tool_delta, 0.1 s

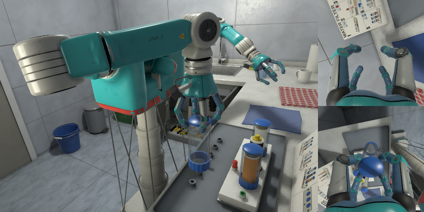R 81 250 454, 2 100 0, -5 0 100, 50, tips 0 -32 123, 31 0 123, 0 32 123, -33 0 123. L 508 303 923, 44 57 -69, -77 64 5, 62, tips 0 37 123, 38 0 123, 0 -38 123, -38 0 123. Base. Camera 566, -3 40 91, 100 7 0

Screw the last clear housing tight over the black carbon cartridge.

R455525485500501471485t500513496i482500493m500479493r521500492 L500500500500500500499t500500500i500500500m500501500r501500500 B500500500
